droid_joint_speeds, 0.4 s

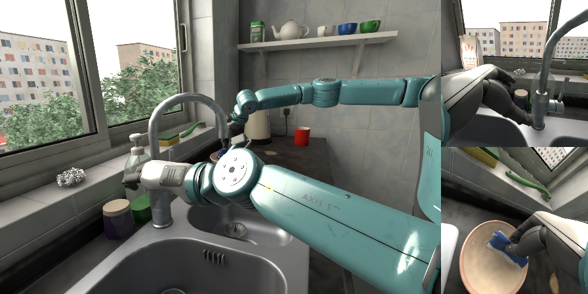R joints 105 9 -104 39 -113 69 -108, 750 -191 83, -1 1 -100, 83 -56 -1, 3, tips 15 34 125, 20 52 126, 5 52 126. L joints 70 59 -59 93 33 -27 92, 707 304 150, 55 -56 -62, -83 -45 -33, 87, tips 15 4 125, 21 -98 125, 4 -98 126. Torso joints 206. Camera 439 638 349, 37 -89 -28, -93 -38 -2

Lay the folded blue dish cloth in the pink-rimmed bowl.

[-0.14, 0.04, -0.08, 0.16, -0.12, -0.12, 0.24, 1.00, 0.000, 0.000, 0.000, 0.000, 0.000, 0.000, 0.000, 0.000, 0.000, 0.31, -0.67, 0.10, -0.98, 0.07, -0.20, 0.33, 0.09, 0.000, 0.000, 0.000, 0.000, 0.000, 0.000, 0.000, 0.000, 0.000, -0.001]
